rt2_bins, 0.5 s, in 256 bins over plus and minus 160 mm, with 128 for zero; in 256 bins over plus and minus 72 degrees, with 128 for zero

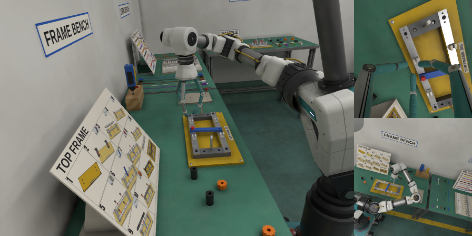R 505 -231 76, 0 1 -100, -71 71 0, 27, tips 0 -19 199, 17 10 199, -17 10 199. Base. Camera 447 650 510, 11 -88 -46, -99 -8 -7

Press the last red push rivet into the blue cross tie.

0 131 37 116 128 128 128 216 128 128 128 128 128 128 128 128 128 128 128 128
